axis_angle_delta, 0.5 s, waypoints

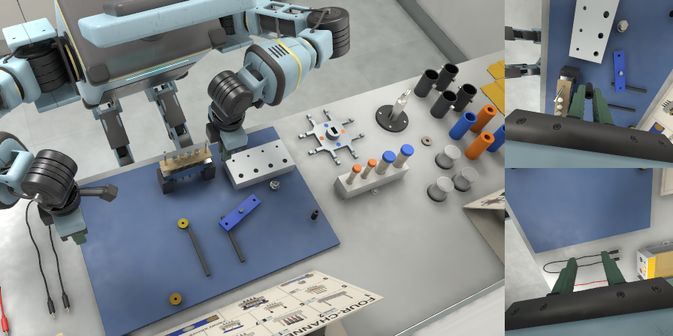R 485 -315 181, 0 0 -100, 100 -9 0, 42. L 448 49 174, 0 0 -100, 100 -9 0, 14. Base. Camera 943 -278 1066, -41 34 -85, 50 86 11

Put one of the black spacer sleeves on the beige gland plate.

left position: -6.1 -12.1 4.4; rotation: -0.01 1.00 0.00 0.5; gripper: 1.0
base: 0.0 0.0 0.0
